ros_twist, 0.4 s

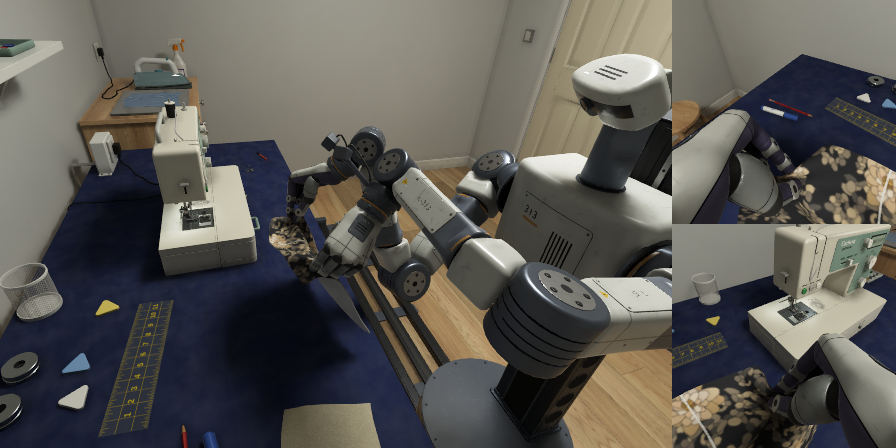R 577 -249 212, 44 29 -85, 55 -84 0, 0, tips 16 36 126, 17 52 126, 6 44 68, -10 41 60, -21 40 55. L 577 -68 211, 43 -30 -85, -57 -82 0, 1, tips 16 -29 124, 18 -46 124, 6 -44 64, -10 -42 57, -21 -41 53. Base. Camera 720 423 638, -29 -79 -54, -95 31 5

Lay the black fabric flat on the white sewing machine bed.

right_twist: {linear: {x: 0.000, y: 0.000, z: 0.000}, angular: {x: 0.00, y: 0.00, z: 0.00}}
right_gripper: {position: 0.000}
right_thumb: {thumb_x: 0.000, thumb_y: 0.000, thumb_z: 0.000}
right_index: {index_x: 0.000, index_y: 0.000, index_z: 0.000}
right_middle: {middle_x: 0.000, middle_y: 0.000, middle_z: 0.000}
right_ring: {ring_x: 0.000, ring_y: 0.000, ring_z: 0.000}
right_little: {little_x: 0.000, little_y: 0.000, little_z: 0.000}
left_twist: {linear: {x: 0.000, y: 0.000, z: 0.000}, angular: {x: 0.00, y: 0.00, z: 0.00}}
left_gripper: {position: 0.000}
left_thumb: {thumb_x: 0.000, thumb_y: 0.000, thumb_z: 0.000}
left_index: {index_x: 0.000, index_y: 0.000, index_z: 0.000}
left_middle: {middle_x: 0.000, middle_y: 0.000, middle_z: 0.000}
left_ring: {ring_x: 0.000, ring_y: 0.000, ring_z: 0.000}
left_little: {little_x: 0.000, little_y: 0.000, little_z: 0.000}
cmd_vel: {linear: {x: 0.000, y: -0.228}, angular: {z: 0.006}}
